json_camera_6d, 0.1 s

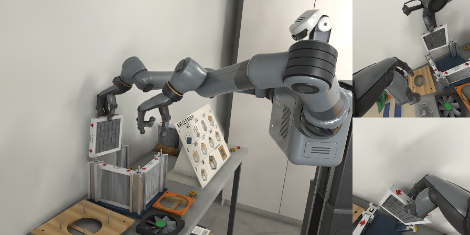R -268 -4 1273, -10 98 20, -85 -19 49, 16, tips 17 28 124, 25 60 125, 6 60 124, -14 58 121. L -75 44 1022, -6 95 30, 98 12 -17, 31, tips 17 -13 124, 26 -79 125, 6 -43 74, -13 -40 67. Base. Camera 697, 6 -95 -29
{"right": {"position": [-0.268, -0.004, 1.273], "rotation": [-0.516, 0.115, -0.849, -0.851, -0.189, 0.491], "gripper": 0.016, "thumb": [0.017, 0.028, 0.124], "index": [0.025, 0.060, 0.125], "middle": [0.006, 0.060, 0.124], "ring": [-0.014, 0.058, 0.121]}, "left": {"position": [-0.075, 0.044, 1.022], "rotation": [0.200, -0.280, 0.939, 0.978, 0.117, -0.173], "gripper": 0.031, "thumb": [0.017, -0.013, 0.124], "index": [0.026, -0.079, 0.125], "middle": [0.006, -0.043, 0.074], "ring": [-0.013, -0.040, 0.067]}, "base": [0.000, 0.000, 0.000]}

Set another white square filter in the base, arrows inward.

{"right": {"position": [-0.262, -0.003, 1.272], "rotation": [-0.432, 0.134, -0.892, -0.897, -0.167, 0.410], "gripper": 0.001, "thumb": [0.018, 0.041, 0.120], "index": [0.024, 0.052, 0.122], "middle": [0.006, 0.058, 0.123], "ring": [-0.014, 0.055, 0.119]}, "left": {"position": [-0.075, 0.043, 1.022], "rotation": [0.200, -0.279, 0.939, 0.978, 0.117, -0.173], "gripper": 0.031, "thumb": [0.016, -0.013, 0.124], "index": [0.026, -0.079, 0.125], "middle": [0.006, -0.044, 0.074], "ring": [-0.013, -0.040, 0.067]}, "base": [0.000, 0.000, 0.000]}
